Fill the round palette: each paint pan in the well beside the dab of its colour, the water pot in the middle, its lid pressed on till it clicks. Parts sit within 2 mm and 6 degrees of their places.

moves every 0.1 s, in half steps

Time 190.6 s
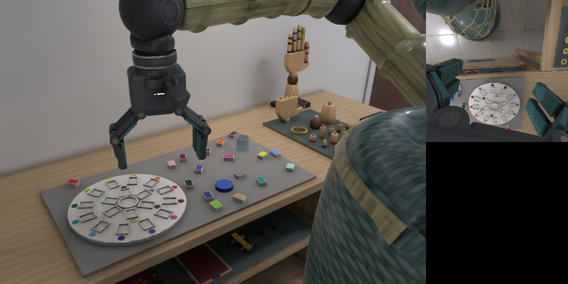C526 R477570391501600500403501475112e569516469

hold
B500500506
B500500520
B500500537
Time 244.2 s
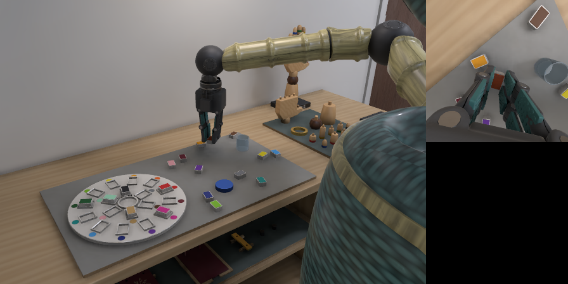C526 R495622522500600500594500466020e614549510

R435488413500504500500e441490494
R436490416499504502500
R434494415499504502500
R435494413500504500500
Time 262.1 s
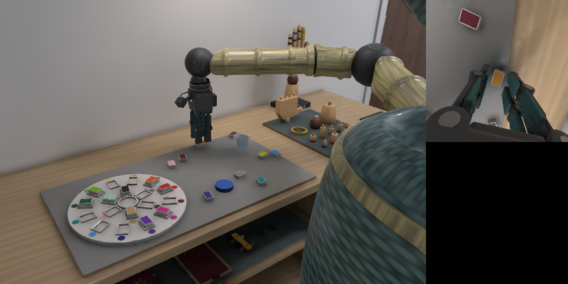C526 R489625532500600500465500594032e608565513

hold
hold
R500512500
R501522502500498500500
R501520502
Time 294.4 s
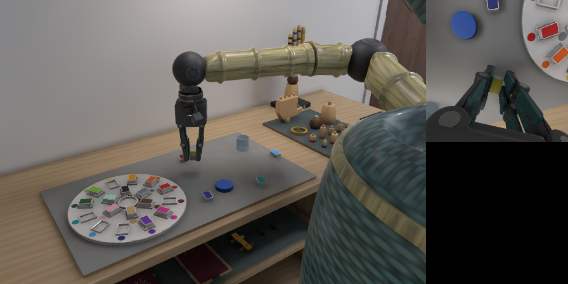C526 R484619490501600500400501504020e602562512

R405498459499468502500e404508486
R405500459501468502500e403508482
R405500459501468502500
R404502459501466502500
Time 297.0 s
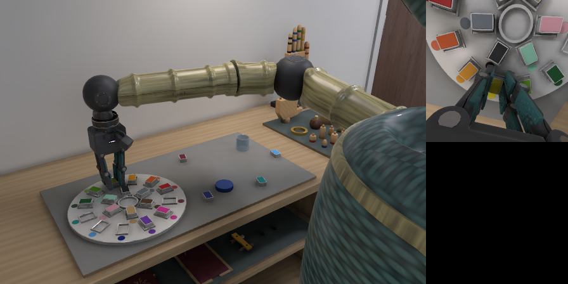C526 R433627469500600500418500443020e551569497

hold
hold
R500502500500500500510
R500498500500500500505
R500490500
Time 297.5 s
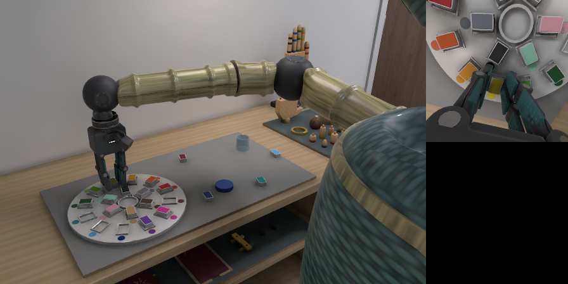C526 R433627469500600500418500443027e551569496

R502478501
R513470512500504500500
R528470526500508500507
R547480546500512500500
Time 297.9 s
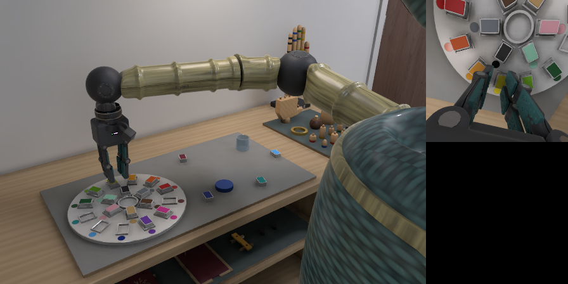C526 R435622470500600500417500445025e554566498

R560492560500514500500
R567498564498514499500
R567502564498514499500
R569502565501514498500e575506529
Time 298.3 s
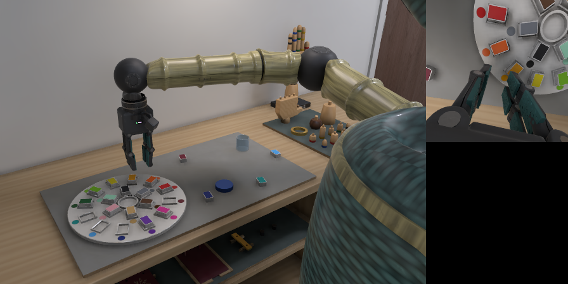C526 R450621485499600500411499455032e569565505

R569502565501514498500e572506526
R569504567500516500500e572506524
R567506566500516500500e573502520
R564508561501514498500e568506517
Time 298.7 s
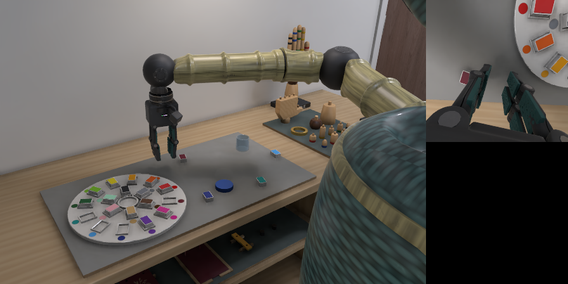C526 R465622499499600500406499466032e586566510

R557510555501514498500
R543514541500512500500
R528518526500508500500
R513512512
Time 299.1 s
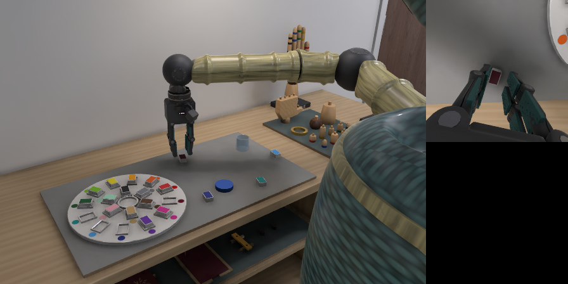C526 R475625509499600500404499474032e596568512

hold
hold
hold
hold
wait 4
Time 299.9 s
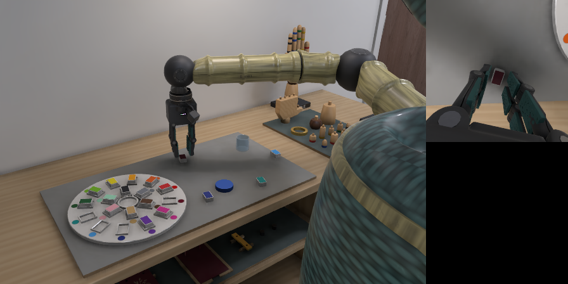C526 R476625509500600500403500474032e597568512

R499512498500502500500
R497522497
R498522499
R500512500
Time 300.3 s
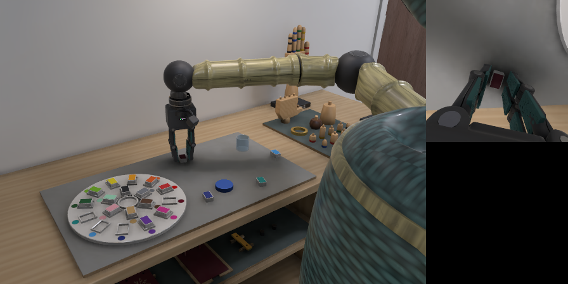C526 R475629509500600500403500475032e596570512

hold
R500502500500500500484
hold
R500500500500498500500
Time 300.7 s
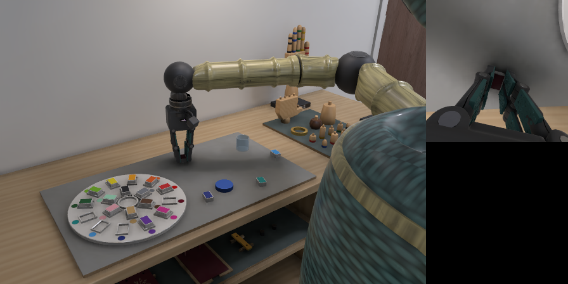C526 R475630509500600500403500475020e596570512

hold
hold
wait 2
R499482498
R499468498501498498500
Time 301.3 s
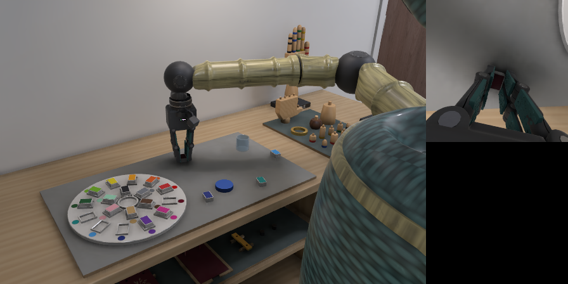C526 R475628509500600500403500474020e596570512

R499466489501490498500
R498476477500480500500
R498482464500472500500
R497484451500466500500e496498499
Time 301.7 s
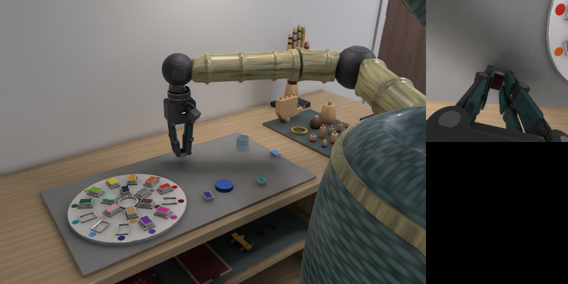C526 R475623505500600500407500464020e595566512

R496486447500464500500e488504499
R495488445498464499500e486502498
R495490445498466499500
R495490445500466500500
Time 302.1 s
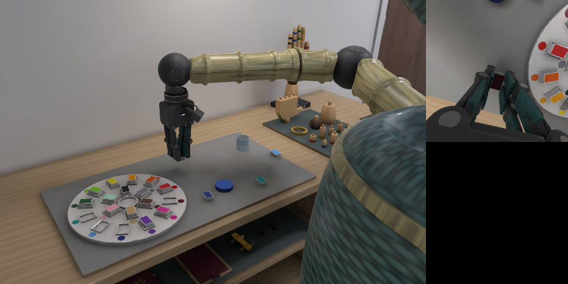C526 R474620492500600500422500438020e593566512

R497492445500464500500
R496494447500464500500
R496496447500464500500
R497496445498464499500
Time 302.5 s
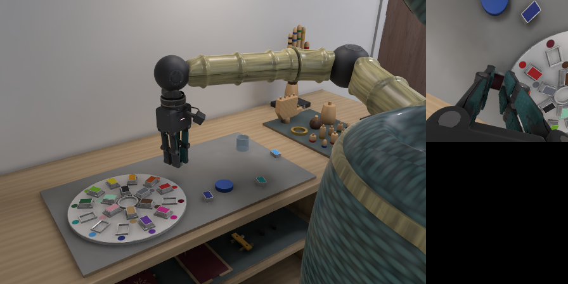C526 R473619481500600501441500419020e590565511

R497498445498464499500
R496500447500464500500
R497502445500466500500
R495504445500466500500e476510496
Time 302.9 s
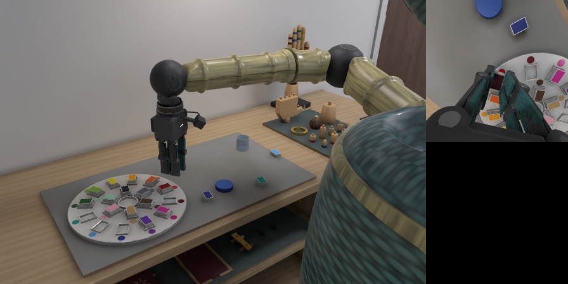C526 R472619469500600500465500406020e586565510

R495506445498464499500
R496506447498464499500
R497506449500464500500
R496510453500466500500
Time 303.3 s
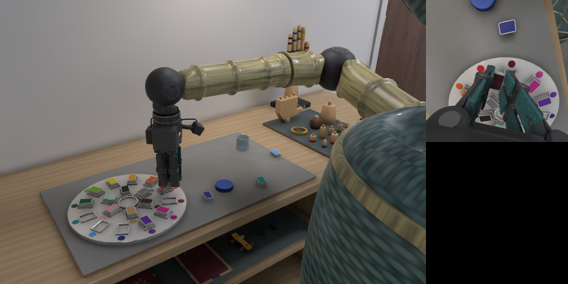C526 R471620457500600500492500400020e580567509

R497514466500472500500
R498516477500480500500
R499510487
hold
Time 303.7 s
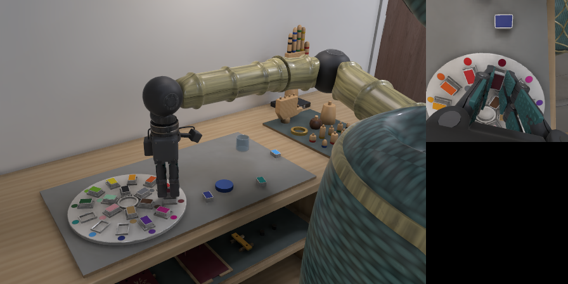C526 R471623452500600500508500400020e577568508

R500500500
hold
hold
R500500500500498500500
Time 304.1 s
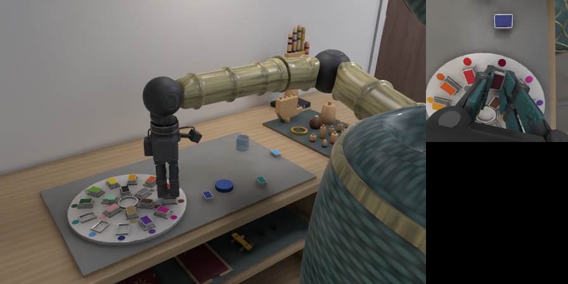C526 R471623452500600500508500400020e577568508

R501504498
R501512498
R499518498
R499522498e498520501
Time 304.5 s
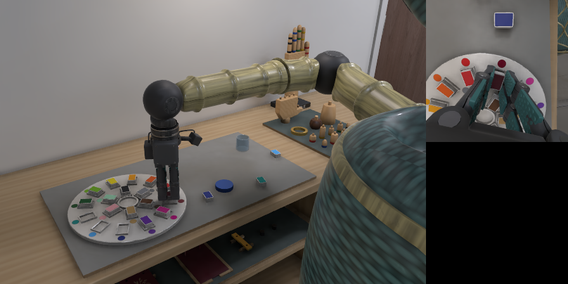C526 R471625451500600500508500400020e577569508

R501516498
R500508500
hold
hold
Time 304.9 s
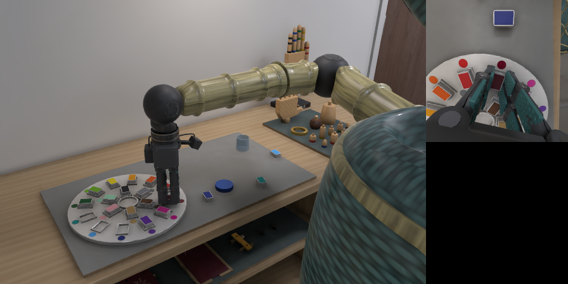C526 R471627451501600500508500400020e577571508

R500502500499500502510
R500498500499500502505
R500490500
R502480501500502500500
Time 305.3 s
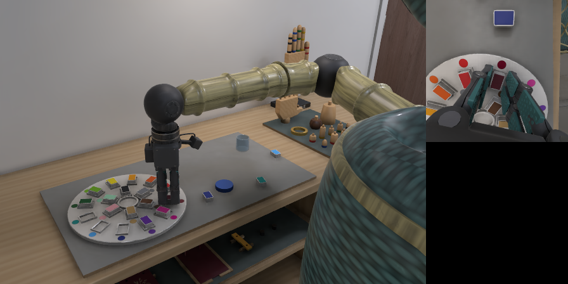C526 R471627451500600500509500400025e578571508

R513472512500510500500
R530470527500520500507
R553478548500528500500
R572488562500532500500
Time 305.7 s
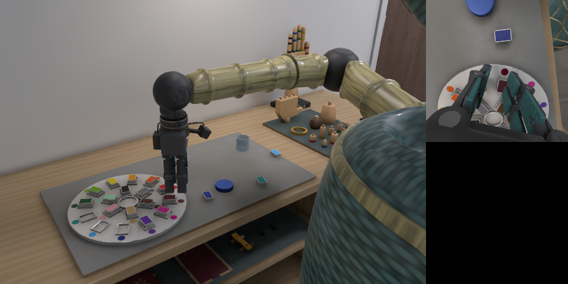C526 R478621457500600500495500400032e586567510

R580498570500534500500e600506520
R578502569501536498500
R576504569499536498500
R579500568501534498500
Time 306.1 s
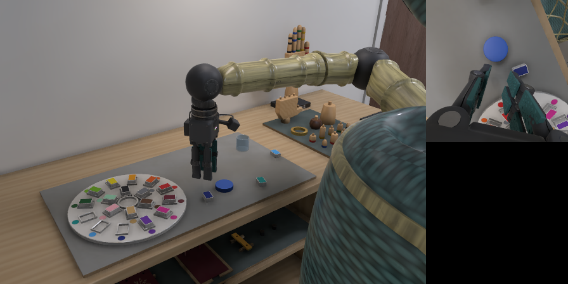C526 R495621472500600500469500405032e608568513

R581498568500534500500e599504501
R579498568500534500500e598510498
R576500569501534498500e593508495
R576500569501536498500e592502490
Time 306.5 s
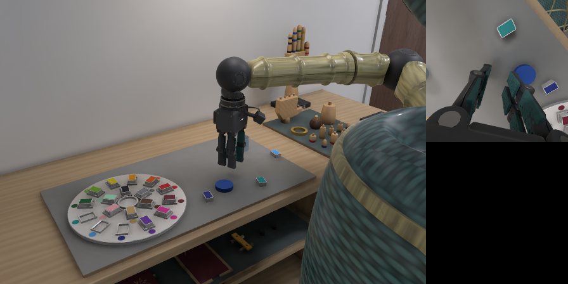C526 R510621485499600500448499415032e631569513

R577502567501534498500e589506487
R578502569501534498500
R578506569500534500500
R577506567500534500500
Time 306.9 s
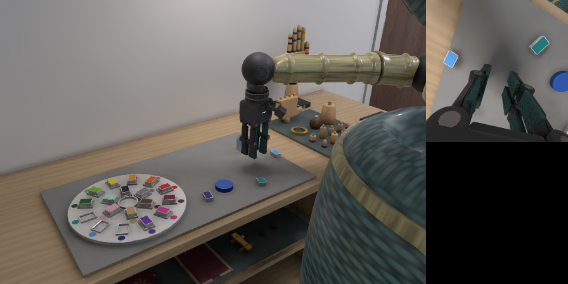C526 R530622502500600500425499434032e650570509

R574506564501534498500e574514479
R565508557501534498500
R550512543501528498500
R534512528502520499500
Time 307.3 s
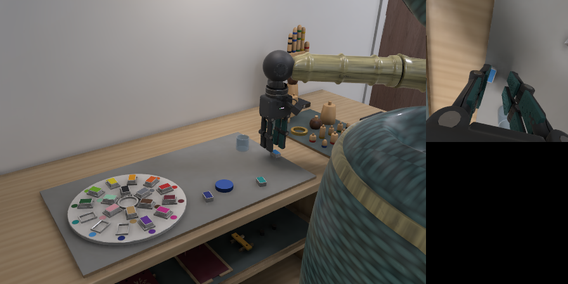C526 R544624514500600499411500454032e664573504

R513508512502510501500
hold
R498500499
R500500500501500498500
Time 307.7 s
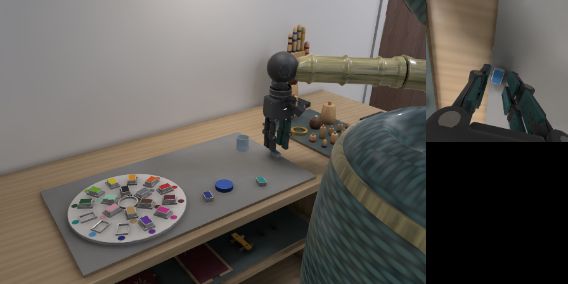C526 R546625516499600500409500458032e666573504

hold
R499502498
R499512498500498500500
R499524498
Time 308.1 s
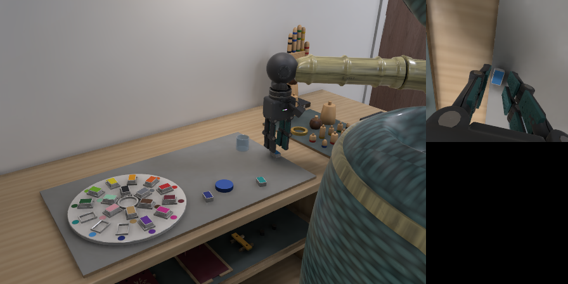C526 R546626516500600500410500457032e666573504

R499522498
R499514498
R499506498
R501502498500498500484
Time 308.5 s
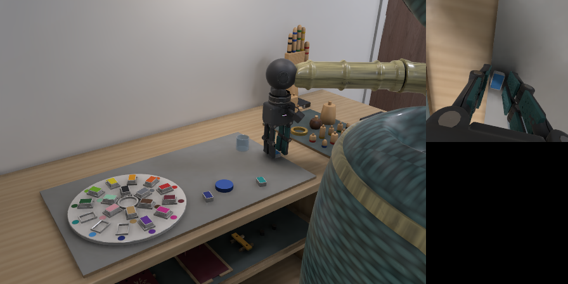C526 R546630516500600500410500457032e666574504

R500500500
hold
hold
hold
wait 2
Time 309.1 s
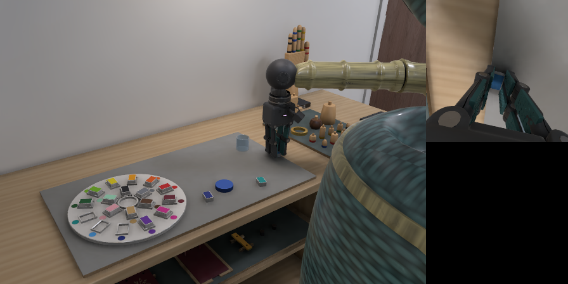C526 R546630516500600500410500456020e666575504

R499482498500498500500
R497468497500500500500
R483466485500506500500
R464474471500510500500e468492512
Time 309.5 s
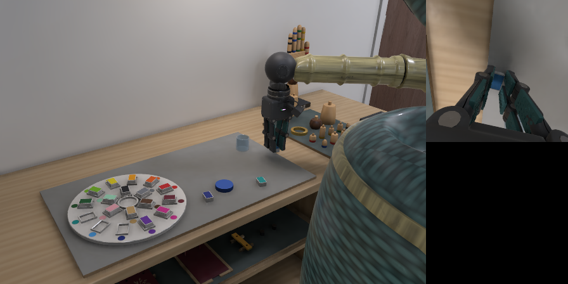C526 R544624514500600500409500458020e665572504

R441482452500514500500e443490519
R422488437500518500500e423486524
R412488428500520500500e410484525
R412490428500520500500e407484522
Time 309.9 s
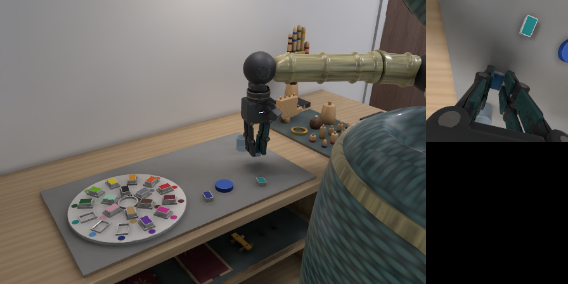C526 R527621500501600500404501471020e649569509

R414490428499520502500e406484517
R414490428499520502500e401486514
R412492428500518500500
R413492430500518500500
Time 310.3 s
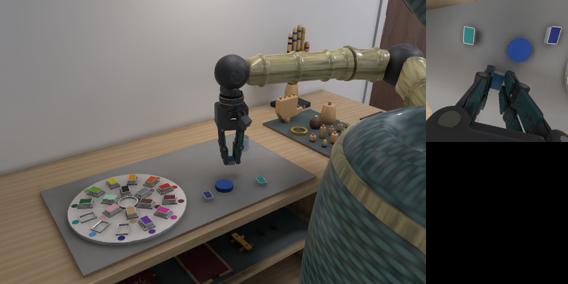C526 R510620487501600501401501484020e628566513

R414494428499520502500
R414494428499520502500e399488497
R413496430499518502500e396492492
R413498430499518502500e396492488
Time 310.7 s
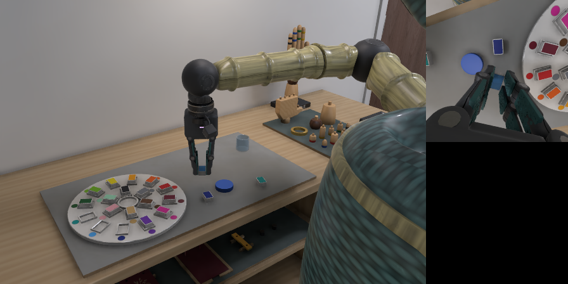C526 R491619471501600500400501498020e604562512

R414498428499520502500e397492484
R416498429499520502500
R414500428500518500500
R414502428500518500500
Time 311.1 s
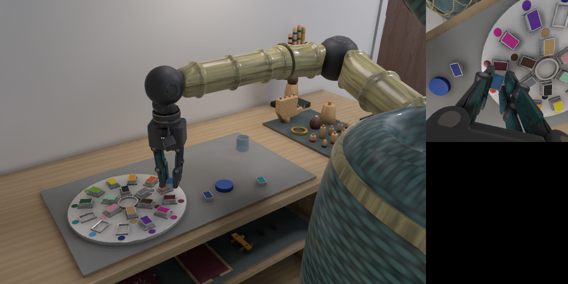C526 R470618454501600500401501515020e581559507

R414504428499520502500e400496464
R415504431499520502500e403500461
R415504431499518502500e406502457
R415504431499518502500
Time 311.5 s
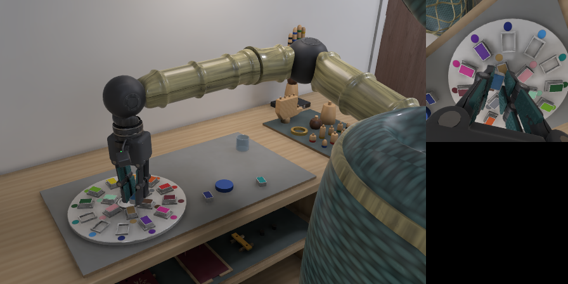C526 R451619439501600500404501529020e558558499

R419506434499520502500
R425508440501520502500
R444512455501516502500
R464514471499510502500
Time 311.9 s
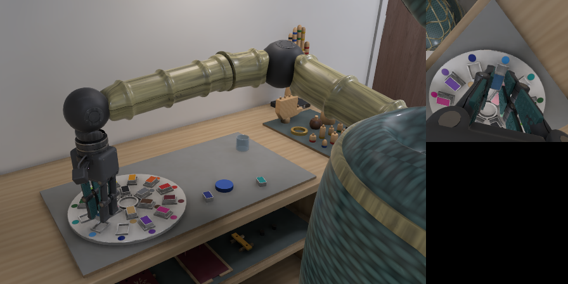C526 R437621428501600500409501541020e541558488

R485510487
R496502499
hold
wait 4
R502500501
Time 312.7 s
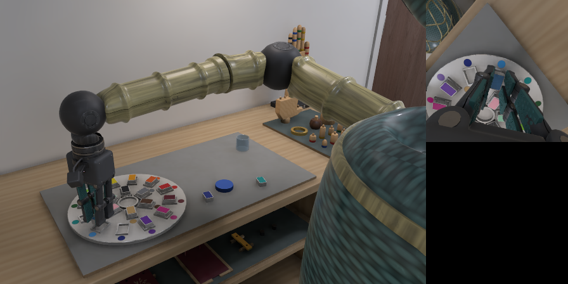C526 R435622426500600500409500542020e539559487

hold
hold
hold
R499510502
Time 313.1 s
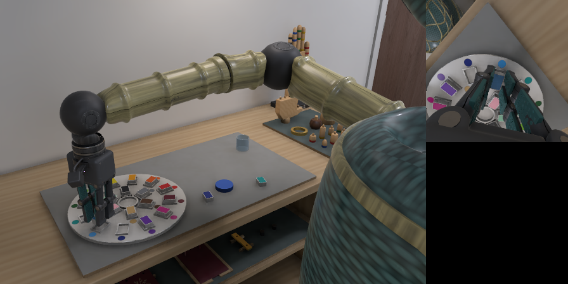C526 R435623426500600500409500542020e540559487

R499522504
R499526504
R499522502
hold
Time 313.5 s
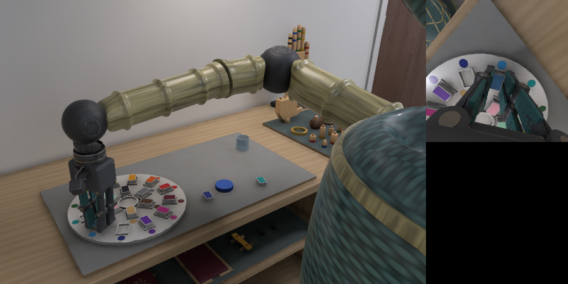C526 R435627427500600500409500542020e539561488

R500504500
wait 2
R500502500500502500510
R500498500500502500505
R500490500
